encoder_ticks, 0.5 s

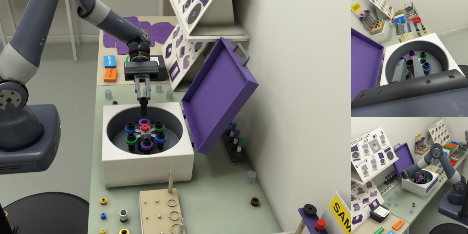R joints -26 41 89 -54 91 -44, 470 2 206, 1 -89 -45, -100 -1 0, 20. Torso joints 494. Base. Camera 400 -862 792, 16 78 -61, 99 -16 6
1750,2512,3060,1439,3080,1549,20,494,0,0,2048

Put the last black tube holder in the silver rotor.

1752,2537,3066,1438,3058,1572,14,494,0,0,2048
